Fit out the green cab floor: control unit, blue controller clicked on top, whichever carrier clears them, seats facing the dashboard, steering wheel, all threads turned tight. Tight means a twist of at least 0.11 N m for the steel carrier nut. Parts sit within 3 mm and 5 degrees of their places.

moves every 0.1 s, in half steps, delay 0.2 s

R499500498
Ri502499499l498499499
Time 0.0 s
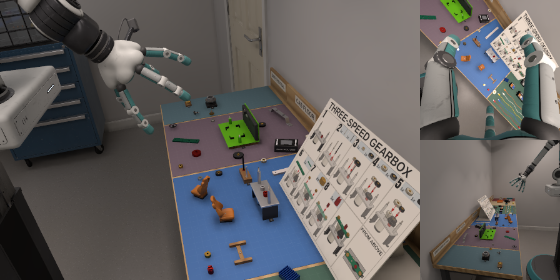C531 R465576431555578529523519404158t500410647i585472647m553573647r447573647l415472647e361456438

R499498498i510497495l490497495
Ri519494489l481494489
Ri518494489l482494489
Ri516495489l484495489
Ri512496490l488496490
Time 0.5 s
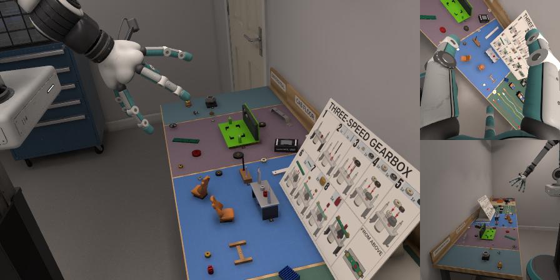C531 R465575431556578529523519404158t500410647i602467637m553573647r447573647l398467637e361456438

hold
Ri505499496l495499496
Ri502500499l498500499
B502503501
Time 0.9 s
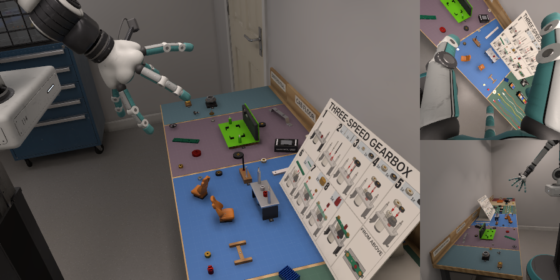C531 R465575431556578529523519404158t500410647i612464629m553573647r447573647l388464629e361456438

B507510503
B515521506
B522532509
Ri500499500l500499500 B528540512
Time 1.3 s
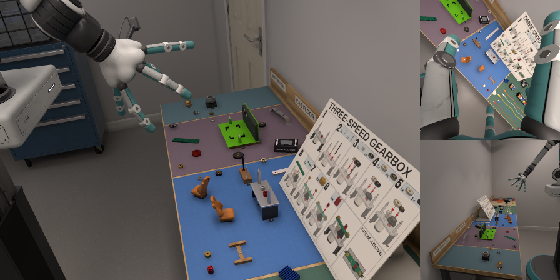C531 R467575435555578530523520405158t500410647i613464629m553573647r447573647l387464629e364456442

B532546514
B534551515
B535553516
B535552516
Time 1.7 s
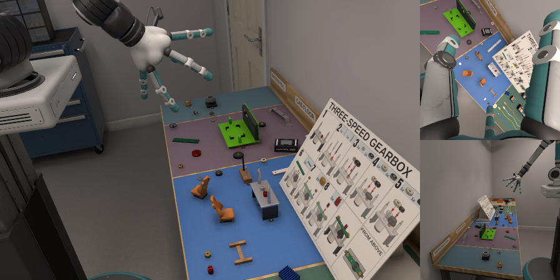C531 R482575465554578532528519406158t500410647i613463629m553573647r447573647l387463629e376456463

B534549515
B531544513
B526538511
B520529509
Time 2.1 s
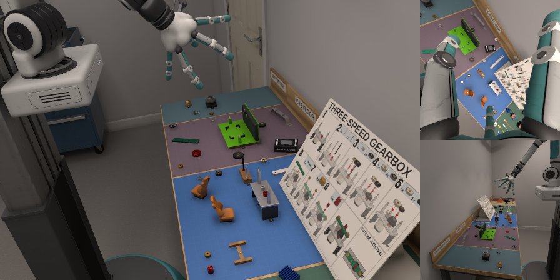C531 R494576493552578534532519407158t500410647i613463629m553573647r447573647l387463629e388456487

B513519506
B506509503
hold
hold
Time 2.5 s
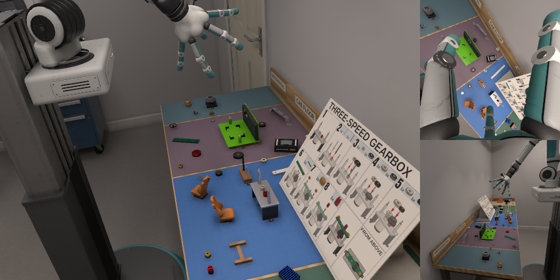C531 R497575502552578535533519408158t500410647i613463629m553573647r447573647l387463629e392456497

hold
hold
hold
hold
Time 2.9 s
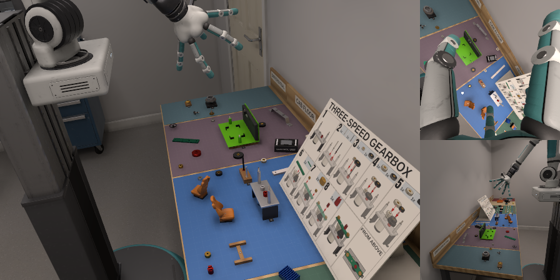C531 R496575502552578535533519408158t500410647i613463629m553573647r447573647l387463629e392456497

hold
hold
R499502498
R499510498e500510500
R499522498e498524501
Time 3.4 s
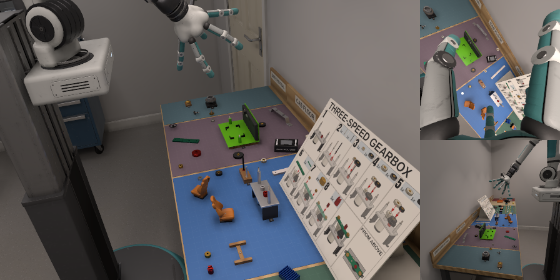C531 R497575502552578535533519408158t500410647i613463629m553573647r447573647l387463629e393456497

R499534498e498536501
R499546498e506542498
R499554498e510542498
R499548498e506542498
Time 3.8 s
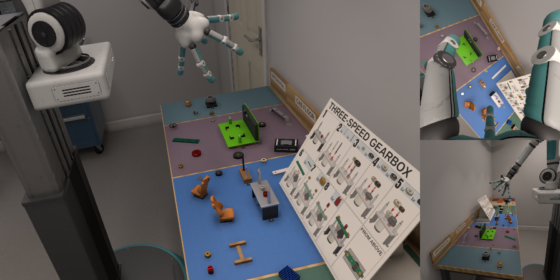C531 R497582502552578535533519408158t500410647i613463629m553573647r447573647l387463629e393463497

R499540498e500542500
R499538498e498542501
R499538498e498542501
R499540498e500542500
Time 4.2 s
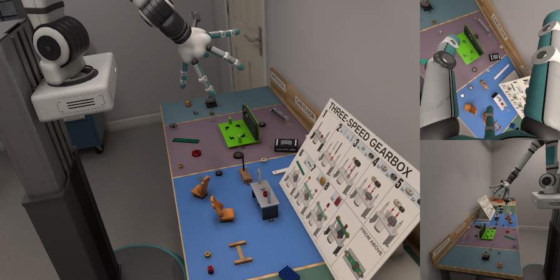C531 R497592502552578535533519408158t500410647i613463629m553573647r447573647l387463629e394472497

R499540498e500542500
R499540498e498542501
R500542500e500542500
R500540500e500542500
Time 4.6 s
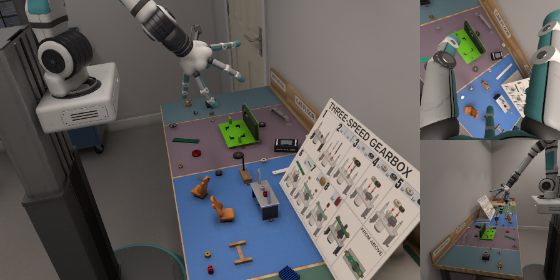C531 R497602502552578535533519408158t500410647i613463629m553573647r447573647l387463629e394481497

R499534498e494542500
R499522498e486536503
hold
hold
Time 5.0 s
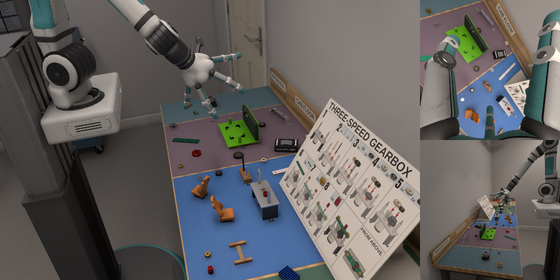C531 R497609502552578535533519408158t500410647i613463629m553573647r447573647l387463629e393490497

hold
hold
hold
R521518505490492502500t500502500m499498500r501498500
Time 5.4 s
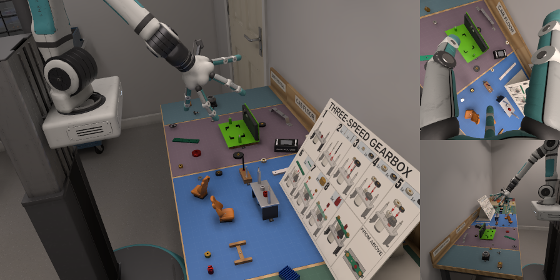C531 R497609502552578535533519408158t500410647i613463629m553573647r447573647l387463629e393490497

R546536512479480502500t500506500m497496500r503496500
R569554518469468503500t500509500m495493500r505493500
R581562520460458507500t500510500m494492500r506492500
R582562522459452510500t500510500m494491500r506491500
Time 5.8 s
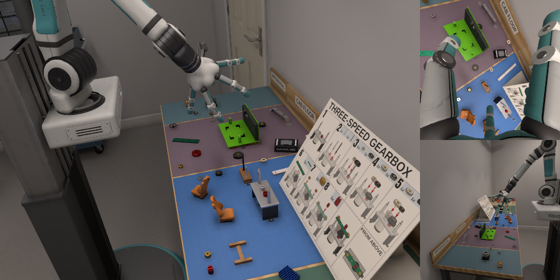C531 R503615504548582532542510410157t500414647i613463629m551570647r449570647l387463629e406491495

R574556520461450509500t500508500m494491500r506491500
R569554518461450511500t500506500m494491500r506491500
R574558520461444515500t500505500m493491500r507491500
R582566522460436520500t500505500m493491500r507491500
